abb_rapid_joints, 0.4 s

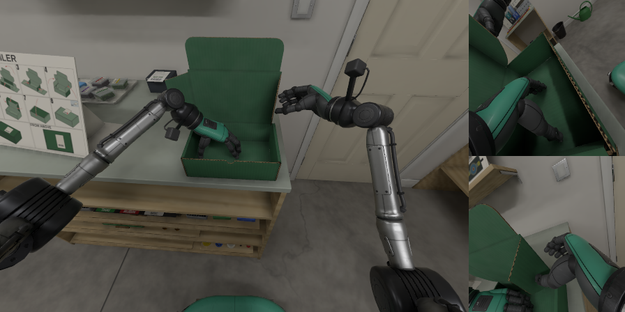R joints 28 16 -1 109 47 -61 49, 599 -132 1027, 29 86 -43, 96 -29 7, 53, tips 16 13 125, 21 81 126, 4 81 125, -13 82 121, -28 83 109. L joints 60 28 -48 81 83 -78 -52, 536 55 875, 2 -3 -100, -3 100 -3, 96, tips 15 12 122, 21 -105 124, 4 -107 125, -13 -107 122, -28 -104 102. Torso joints 240. Base. Head 0 39. Camera 137 1 1293, 69 1 -73, 1 -100 0
T_ROB_R: MoveAbsJ [27.7,16.0,-0.6,109.3,47.1,-60.8,48.8], vmax, fine, tool0;
T_ROB_R: g_MoveTo 53.1;
T_ROB_R: Set_thumb [15.8,12.6,125.0];
T_ROB_R: Set_index [20.9,80.8,125.5];
T_ROB_R: Set_middle [4.4,80.7,125.5];
T_ROB_R: Set_ring [-12.6,81.5,121.4];
T_ROB_R: Set_little [-27.9,83.4,109.3];
T_ROB_L: MoveAbsJ [59.8,27.8,-48.5,80.7,83.0,-77.6,-52.2], vmax, fine, tool0;
T_ROB_L: g_MoveTo 96.0;
T_ROB_L: Set_thumb [14.9,12.5,122.4];
T_ROB_L: Set_index [20.7,-104.9,124.5];
T_ROB_L: Set_middle [4.0,-106.7,125.1];
T_ROB_L: Set_ring [-12.5,-106.8,122.0];
T_ROB_L: Set_little [-27.9,-104.1,102.4];
Set_torso [240.5];
Set_base [0.0,0.0,0.0];
Set_head [0.4,39.3];

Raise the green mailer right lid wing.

T_ROB_R: MoveAbsJ [34.1,24.3,3.5,99.2,63.9,-67.8,34.7], vmax, fine, tool0;
T_ROB_R: g_MoveTo 61.2;
T_ROB_R: Set_thumb [17.6,6.3,124.6];
T_ROB_R: Set_index [20.9,83.8,125.5];
T_ROB_R: Set_middle [4.4,83.7,125.5];
T_ROB_R: Set_ring [-12.6,84.5,121.4];
T_ROB_R: Set_little [-27.9,86.4,109.3];
T_ROB_L: MoveAbsJ [59.8,26.9,-50.0,78.8,81.6,-77.7,-52.2], vmax, fine, tool0;
T_ROB_L: g_MoveTo 88.5;
T_ROB_L: Set_thumb [14.5,7.6,123.5];
T_ROB_L: Set_index [20.8,-106.7,124.2];
T_ROB_L: Set_middle [2.9,-103.6,127.4];
T_ROB_L: Set_ring [-12.5,-106.4,122.1];
T_ROB_L: Set_little [-28.5,-103.8,103.0];
Set_torso [239.6];
